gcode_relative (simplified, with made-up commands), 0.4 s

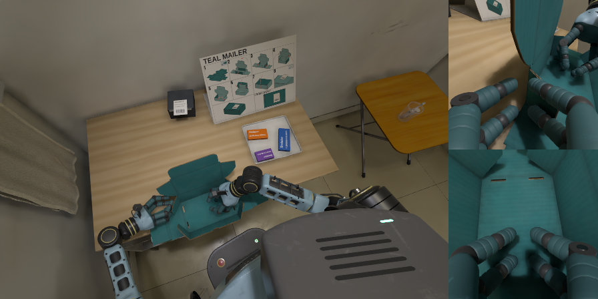R 335 27 829, 12 61 -79, 98 -19 0, 14, tips 19 -15 131, 19 15 131, -19 15 131, -19 -15 131. L 417 180 845, 17 -93 -33, -94 -25 23, 11, tips 18 13 131, 19 -14 131, -19 -14 131, -19 13 131. Base. Camera 152 75 1701, 38 -20 -90, -48 -88 -1

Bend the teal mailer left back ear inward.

T1 G91 G1 X0.0 Y0.0 Z0.0 A0.0 B0.0 C0.0 S14.2
T1 M100 (middle) 0.0 1.2 0.7
T2 G91 G1 X-25.1 Y-31.6 Z5.6 A0.0 B0.0 C0.0 S12.0
